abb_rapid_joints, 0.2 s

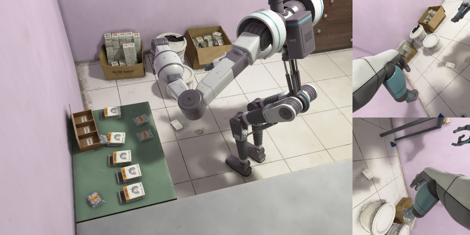R joints 33 42 -52 121 -2 -38 -22, 530 -61 616, 69 -14 -71, 19 98 -1, 78, tips 21 9 153, 30 107 155, 6 107 155. L joints 18 68 7 121 66 -64 -19, 576 455 846, 8 24 -97, -75 65 10, 44, tips 19 -14 150, 21 -102 151, 8 -54 93. Torso joints 413. Base. Camera -554 1412 2036, 47 -48 -74, -69 -72 3
T_ROB_R: MoveAbsJ [33.1,42.2,-52.5,120.6,-1.9,-38.3,-21.8], vmax, fine, tool0;
T_ROB_R: g_MoveTo 78.1;
T_ROB_R: Set_thumb [21.5,8.7,153.2];
T_ROB_R: Set_index [29.6,107.1,154.8];
T_ROB_R: Set_middle [5.7,107.3,154.6];
T_ROB_L: MoveAbsJ [17.6,68.3,7.5,121.4,65.9,-63.6,-18.6], vmax, fine, tool0;
T_ROB_L: g_MoveTo 44.1;
T_ROB_L: Set_thumb [19.2,-13.8,150.0];
T_ROB_L: Set_index [20.9,-102.5,151.4];
T_ROB_L: Set_middle [8.4,-54.2,93.0];
Set_torso [412.8];
Set_base [0.0,0.0,0.0];

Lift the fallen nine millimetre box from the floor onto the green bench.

T_ROB_R: MoveAbsJ [33.1,42.2,-52.5,120.4,-1.9,-38.1,-21.8], vmax, fine, tool0;
T_ROB_R: g_MoveTo 78.4;
T_ROB_R: Set_thumb [21.6,9.0,153.1];
T_ROB_R: Set_index [29.6,107.2,154.8];
T_ROB_R: Set_middle [5.8,107.5,154.6];
T_ROB_L: MoveAbsJ [23.3,62.8,1.3,121.1,61.5,-65.4,-14.6], vmax, fine, tool0;
T_ROB_L: g_MoveTo 44.0;
T_ROB_L: Set_thumb [19.3,-14.4,150.0];
T_ROB_L: Set_index [21.0,-102.8,151.4];
T_ROB_L: Set_middle [8.4,-54.2,93.1];
Set_torso [413.7];
Set_base [0.0,0.1,0.0];
